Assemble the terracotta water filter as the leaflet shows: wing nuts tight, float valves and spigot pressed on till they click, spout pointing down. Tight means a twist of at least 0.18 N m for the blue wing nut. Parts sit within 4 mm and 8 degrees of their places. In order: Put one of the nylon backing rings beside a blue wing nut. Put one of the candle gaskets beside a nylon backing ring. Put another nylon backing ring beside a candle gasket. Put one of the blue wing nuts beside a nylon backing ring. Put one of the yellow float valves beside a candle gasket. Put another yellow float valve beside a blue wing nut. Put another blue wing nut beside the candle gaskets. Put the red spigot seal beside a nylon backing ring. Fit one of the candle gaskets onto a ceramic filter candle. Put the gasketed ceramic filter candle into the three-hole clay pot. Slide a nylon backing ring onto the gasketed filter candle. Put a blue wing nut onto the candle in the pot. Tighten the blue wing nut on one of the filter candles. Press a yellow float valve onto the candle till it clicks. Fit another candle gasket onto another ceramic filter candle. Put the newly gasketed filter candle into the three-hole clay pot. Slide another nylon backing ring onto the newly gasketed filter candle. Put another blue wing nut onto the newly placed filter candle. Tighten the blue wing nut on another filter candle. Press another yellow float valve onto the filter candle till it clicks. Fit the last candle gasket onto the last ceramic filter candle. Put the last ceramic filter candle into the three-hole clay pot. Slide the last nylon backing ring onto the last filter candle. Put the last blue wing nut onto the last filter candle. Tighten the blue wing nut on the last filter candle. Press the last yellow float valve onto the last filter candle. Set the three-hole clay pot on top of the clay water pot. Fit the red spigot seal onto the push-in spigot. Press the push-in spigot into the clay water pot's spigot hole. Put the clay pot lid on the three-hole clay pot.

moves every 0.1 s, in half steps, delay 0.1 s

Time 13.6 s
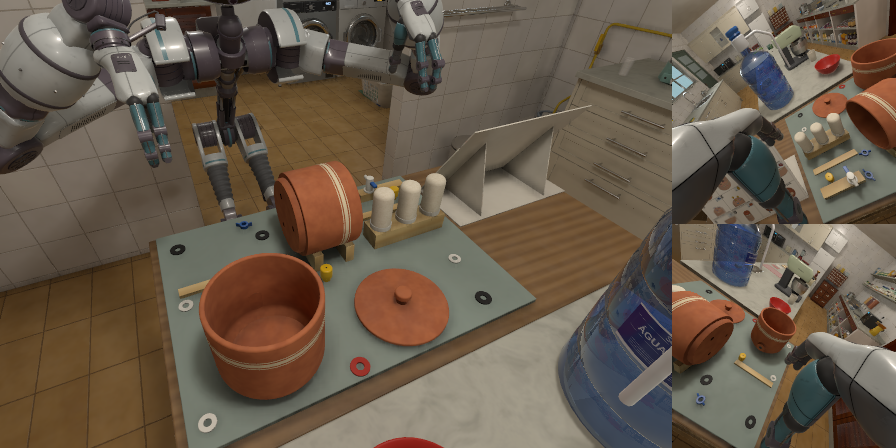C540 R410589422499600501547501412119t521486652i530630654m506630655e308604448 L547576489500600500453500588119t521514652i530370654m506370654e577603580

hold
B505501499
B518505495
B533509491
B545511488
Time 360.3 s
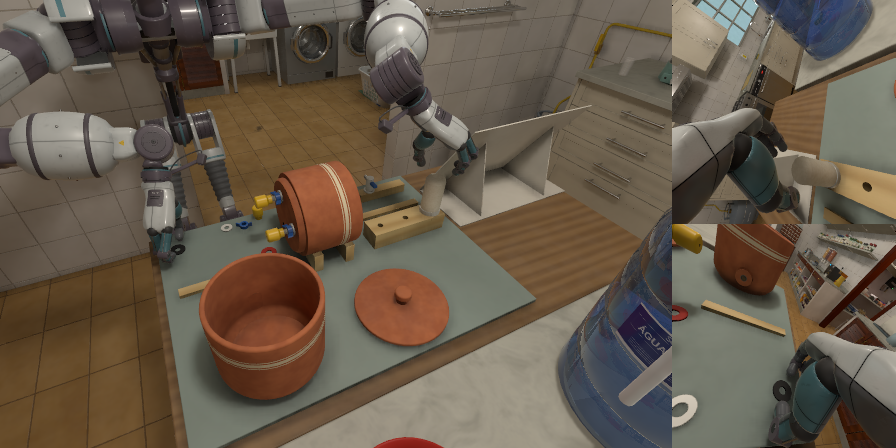C540 R404659416500600500505500400029t524524634i524592635m509555592e292585415 L564614445513592537406501533064t521484653i530400654m505399655e532542548

R500506500
R500504500
R500504500
R500504500
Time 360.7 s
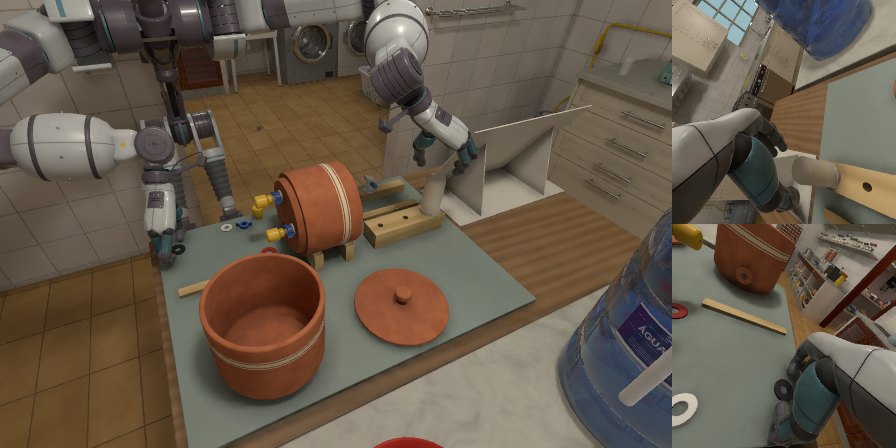C540 R404661416500600500505500400029t524524634i524592635m509555592e292585415 L564614445513592537406501533064t521484653i530400654m505399655e532542548

R500506500 L500500500
R500508500
R500500500
hold
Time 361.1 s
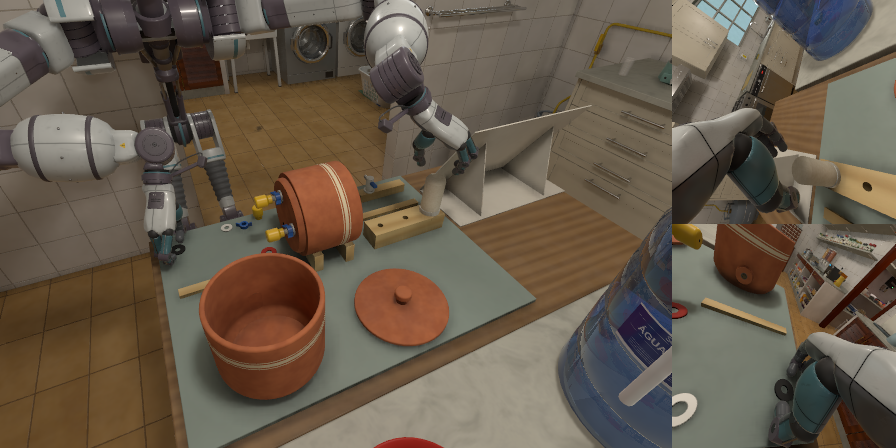C540 R404661416500600500505500400029t524524633i525592634m509555592e292585415 L564614445513592537406501533064t521484653i530400654m505399655e532542548

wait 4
Rt500501500i500499501
Rt500504500i500495500
hold
Rt501505500i501495500
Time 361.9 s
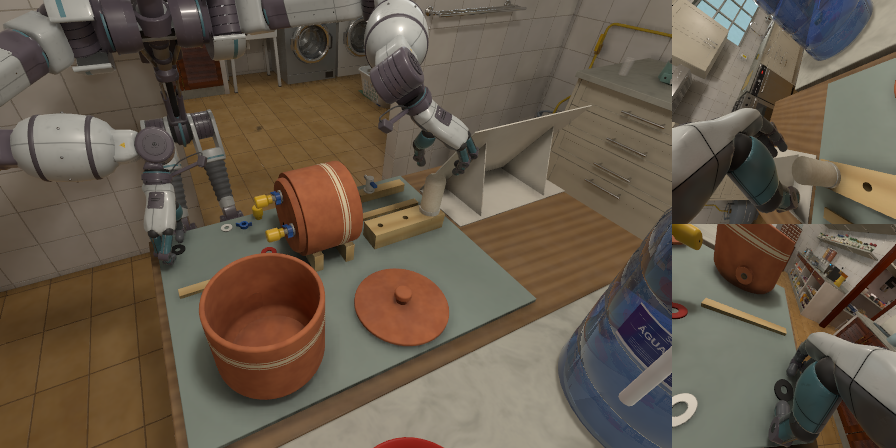C540 R404661416500600500505500400027t524525633i525591635m509555592e292585415 L564614445513592537406501533064t521484653i530400654m505399655e532542548

Rt500504500i500495500
Ri500495500
Rt500502500i501495500
Rt500502499i501495500
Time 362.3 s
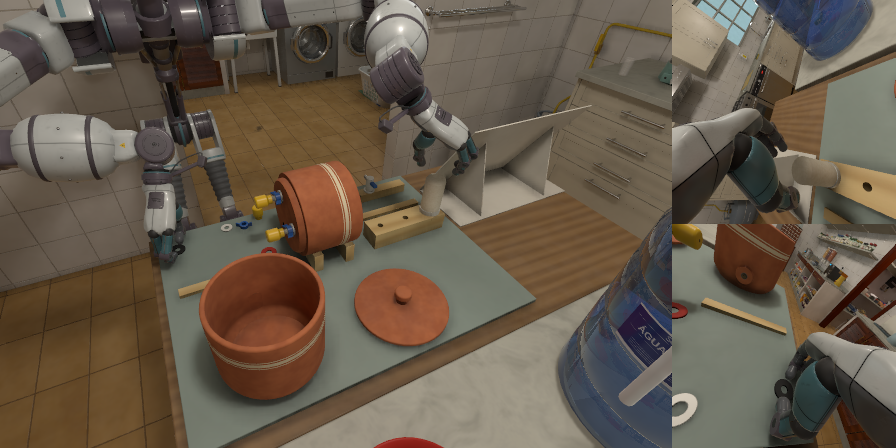C540 R404661416500600500505500400019t524530634i525584635m509555592e292585415 L564614445513592537406501533064t521484653i530400654m505399655e532542548

Rt500503500i500495501
Rt500500499i499500500
Rt500501499i500499499m500500499
Rt501503498i501498498m500499496
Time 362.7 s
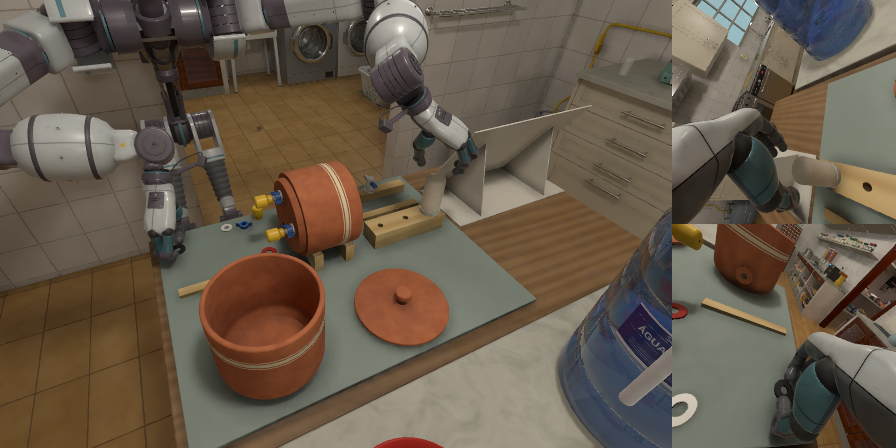C540 R404661416500600500505500400016t524531634i526581636m509555592e292585415 L564614445513592537406501533064t521484653i530400654m505399655e532542548

R500502500
R500502500t500503499i500496499m500500496
Ri500496499m500500496
R500504500m500500496
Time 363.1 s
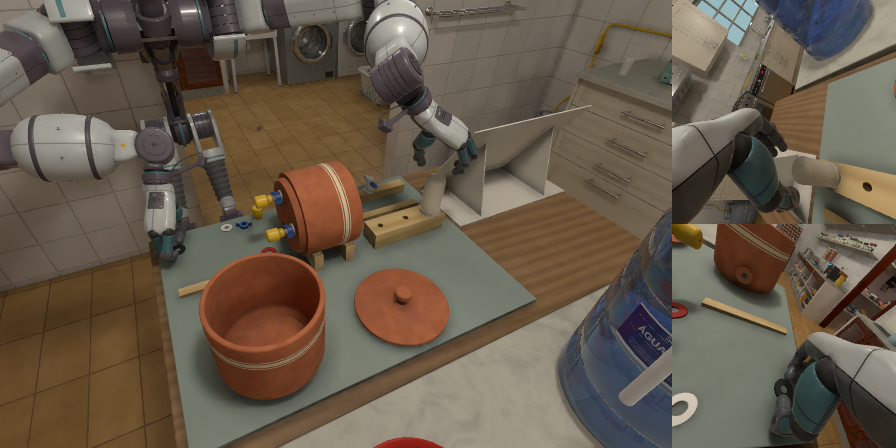C540 R404661416500600500505500400015t525532633i526582635m509554588e292585415 L564614445513592537406501533064t521484653i530400654m505399655e532542548

Rm500500496
hold
R500502500m500500497
hold
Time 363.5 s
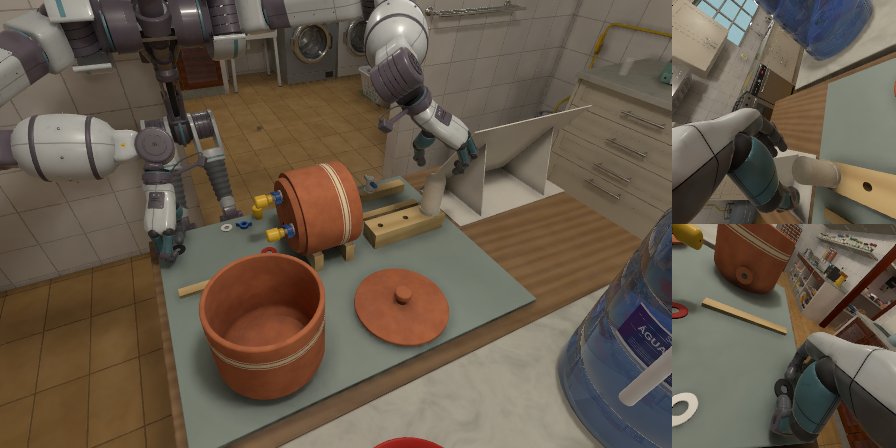C540 R404661416500600500505500400015t525532633i526582635m509554583e292585415 L564614445513592537406501533064t521484653i530400654m505399655e532542548

Rm500501498
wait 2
L496518494
L494536488
L494548488
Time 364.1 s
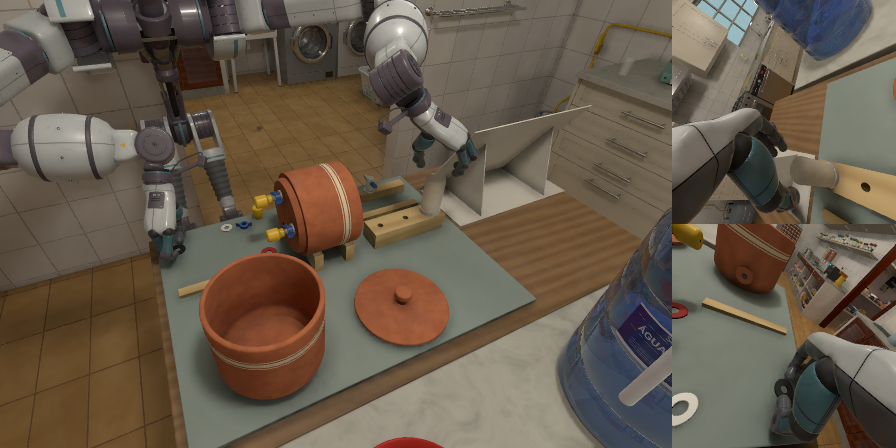C540 R404661416500600500505500400016t525533633i526582635m509555581e292585415 L563616444513592536406501533064t521484653i530400654m505399655e532542547

L498544495
L500542500
L502536501e500508496
L501522498
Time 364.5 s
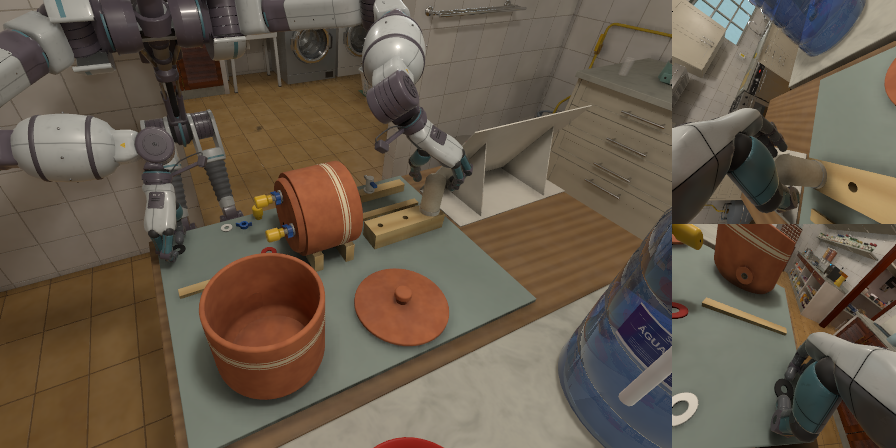C540 R404661416500600500505500400016t525532633i526582635m509555581e292585415 L563625443513592537406501533064t521484653i530400654m505399655e532546545

L501508498
hold
hold
hold
hold
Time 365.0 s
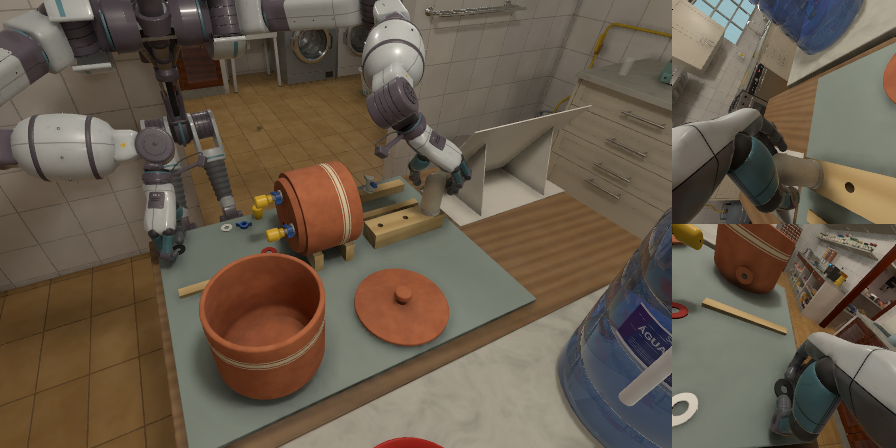C540 R404661416500600500505500400016t525532633i526582635m509555581e292585415 L563627443513592537406501533064t521484653i530400654m505399655e532546544

L498498499
hold
L500498500
hold
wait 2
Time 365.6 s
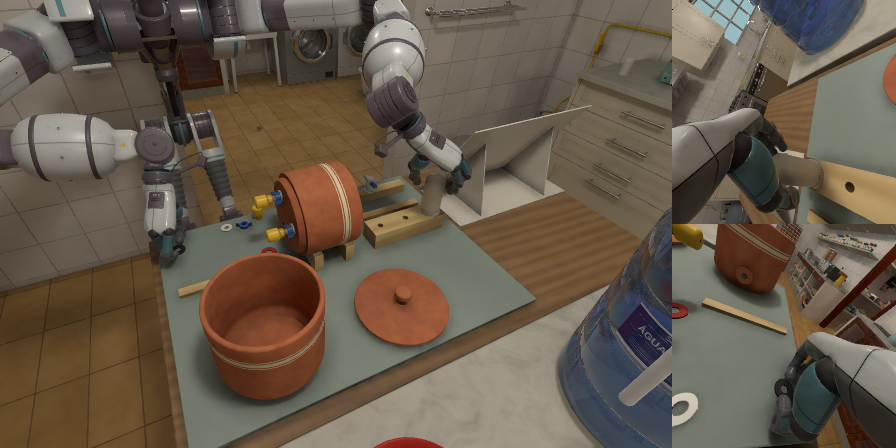C540 R404661416500600500505500400016t525532633i526582635m509555581e292585415 L563626443513592537406501533064t521484653i530400654m505399655e532546544

Lt500496500i500503500m500504500
Lt500492500i500507500m500507500
Lt500489500i500510500m500510500
Lt500489500i500511500m500511500
Lt500498500i500502500m500501500
Lt501489498i500506499m500503499
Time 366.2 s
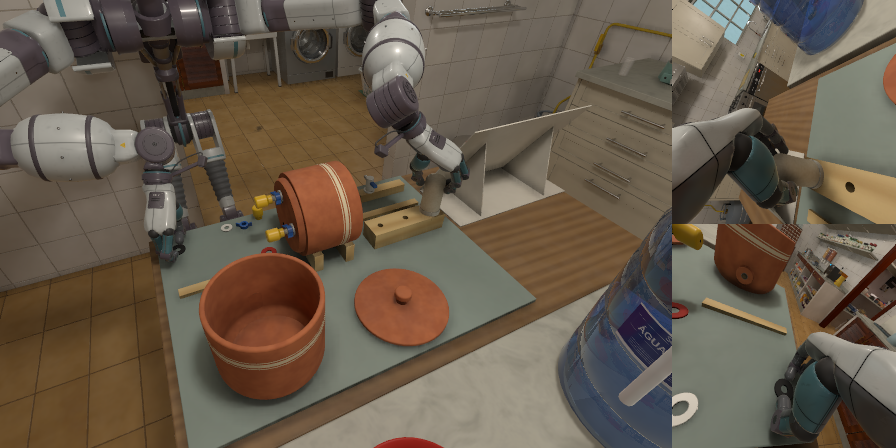C540 R404661416500600500505500400016t525532633i526582635m509555581e292585415 L563626443513592537406501533045t521475653i530409654m505409655e532546544

Lt502476494i500513497m501506497
Lt503469491i499519495m501511496
Li499519495
Lt502469491i499522494m500514496
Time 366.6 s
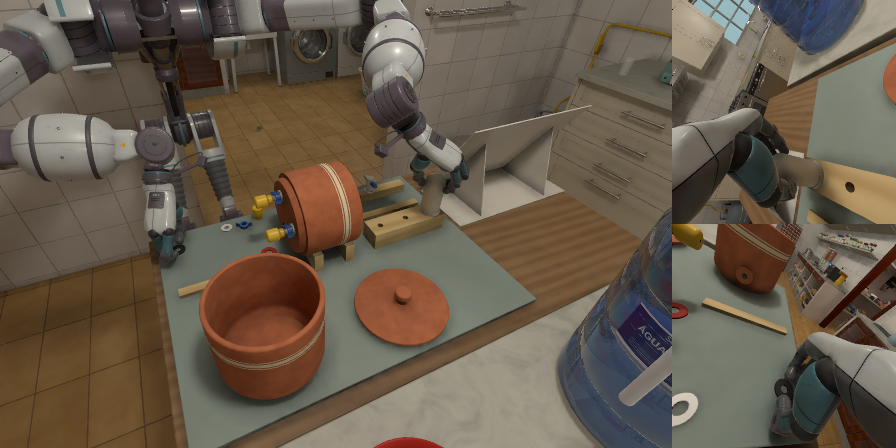C540 R404661416500600500505500400016t525532633i526582635m509555581e292585415 L563626443513592537406501533042t522471652i530410654m506409654e532546544

Lm500513497
hold
hold
R498494499 L500478500
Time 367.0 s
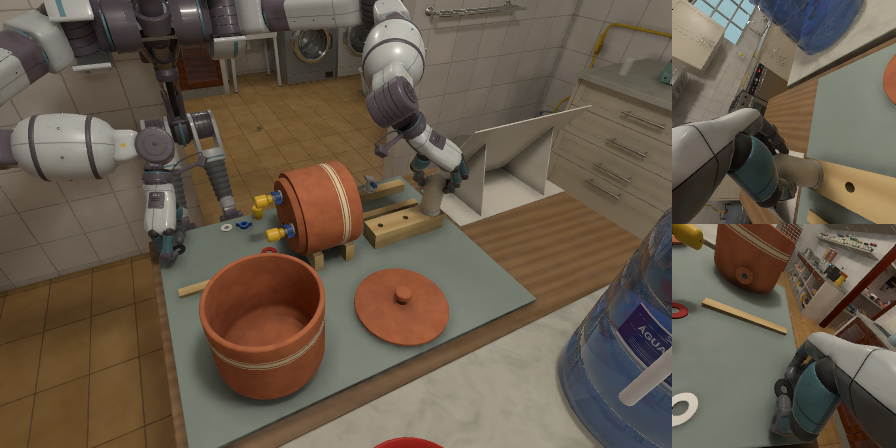C540 R404661416500600500505500400016t525532633i526582635m509555581e292585415 L563626443513592537406501533041t521472653i530411654m505410654e532546544

R500482500 L500456500
R500460500 L498438499
R504444502502500496500t499501499i501495498 L497436501t503470491i500520495e499476506
R518432504506502487500e493472497 L496430503496502505500e500472518
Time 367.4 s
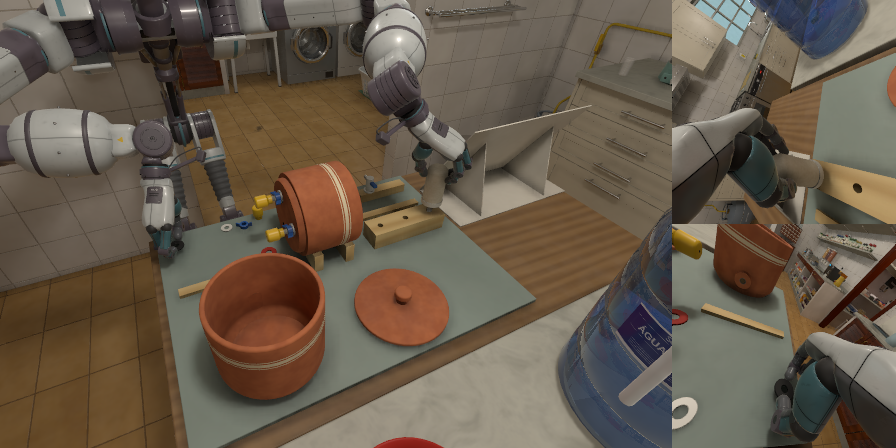C540 R404656416500600500505500400016t524533633i526582635m509555581e292584415 L563618443513592536406501533041t521472653i530411654m505410654e532544546

R536428508512504479500e495476497 L491428505491504509500e504476533
R550428511517504473500e498484499 L485442508483508516500e508488553
R558434514519504469500e496494500 L480462510477510525500t502471492i499519496m501511497e513502566
R558440512520504467500e496500500 L481474513474510527500
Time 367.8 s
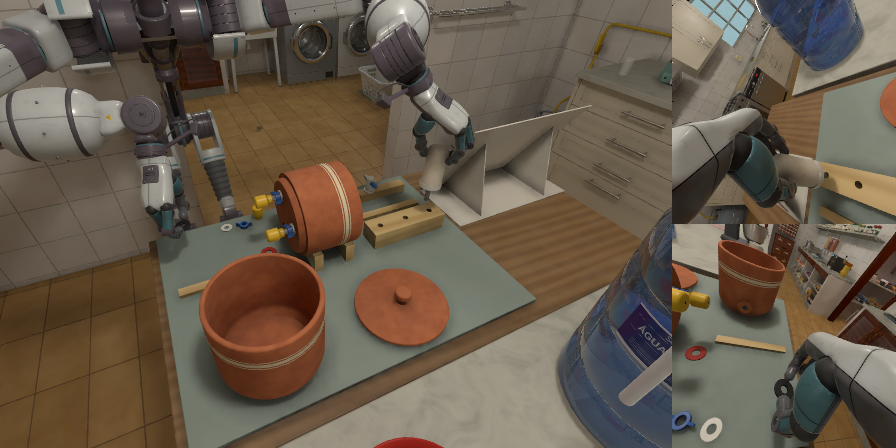C540 R412641418515598509503509400016t524532634i526581635m509555581e291579415 L560605443507596528407496537041t522472653i531411654m505410654e533540552

R561438511520504467500e500500500 L479474512471512528500
R558442512520504467500e502506501 L479478512471512528500t502472492i499518495
R558440512521504466500e499506502 L479474512471512528500t502473493
R558442512521504466500 L477476511471512528500t502474493i499517495
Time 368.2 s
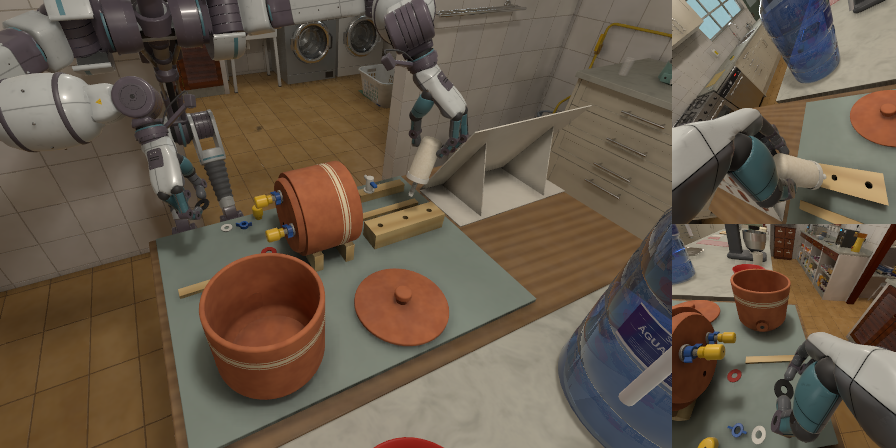C540 R426628422537590521504522402016t524532634i526581635m509555581e291579415 L555600445490599509412487546041t521472653i530412654m506410654e535543567

R558442512521504466500 L477478511471512528500i499516496m500510497
R558446512521504466500 L477480511471512528500
R558448512521504466500 L478480509473512529500
R560448513521504466500e513520500 L478482509473512529500
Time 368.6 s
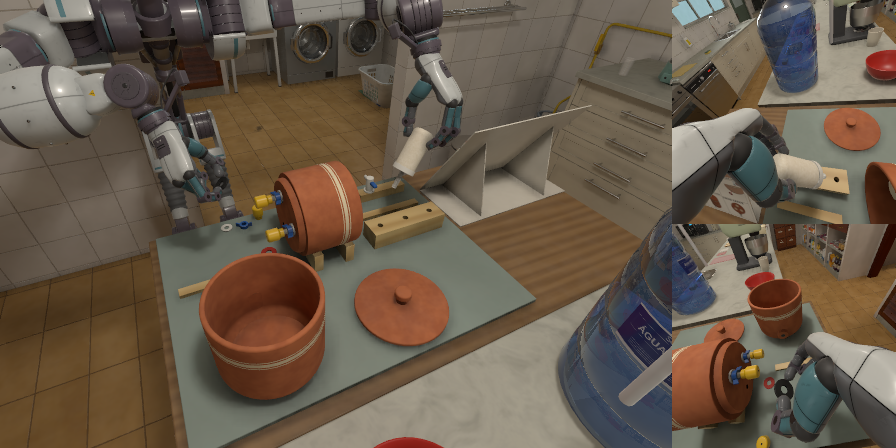C540 R439616425557575532507535406016t524532634i526581635m509555581e292582415 L549595447472596492420481556041t521472653i530412654m505410654e536548580

R559450515521504466500e515522501 L476482509471512528500
R560454513521506466500e519528502 L475484510471512528500
R558456512520506467500 L473486511470512530500
R560462513520504467500 L472488509472512531500
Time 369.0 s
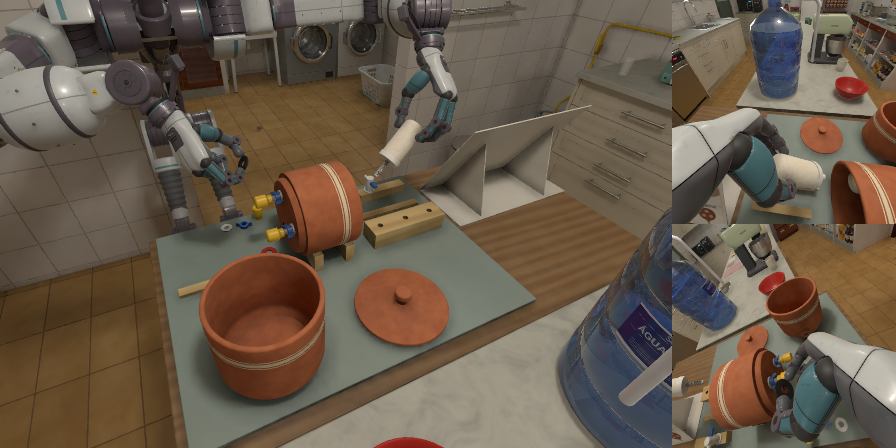C540 R452605428574555540513546412016t524532634i526581635m509555581e296586415 L544591448453585478429478567041t521472653i530412654m505410654e535552591

R560466513521504466500 L468494507473514529500
R560472513521506466500 L464496505473514529500
R557476511521506466500e531554510 L462500506473514529500
R558486512523504466500 L460504505471514528500
